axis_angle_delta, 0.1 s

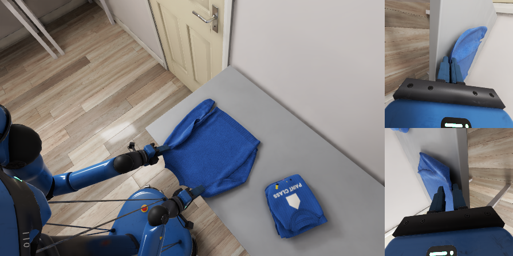R 408 -97 34, 79 0 -61, -61 1 -79, 22. L 408 154 27, 79 0 -62, 62 0 79, 7. Base. Camera 352 -263 985, 21 39 -90, 78 -62 -9

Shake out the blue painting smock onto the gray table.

right position: -1.8 0.0 1.4; rotation: 0.90 -0.42 -0.13 0.1
left position: 0.0 0.0 0.0; gripper: 0.6
base: 0.0 0.0 0.0
